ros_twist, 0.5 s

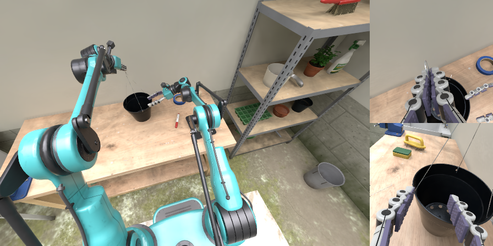R 784 16 198, 5 91 -41, 100 -7 -2, 56. L 849 119 420, 70 -23 -68, -26 -96 5, 1. Camera 57 -20 886, 57 -16 -80, -27 -96 0

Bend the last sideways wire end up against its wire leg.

right_twist: {linear: {x: 0.056, y: -0.037, z: 0.007}, angular: {x: 0.05, y: 0.16, z: -0.62}}
right_gripper: {position: 0.056}
left_twist: {linear: {x: 0.000, y: -0.001, z: 0.000}, angular: {x: 0.00, y: 0.00, z: 0.00}}
left_gripper: {position: 0.000}
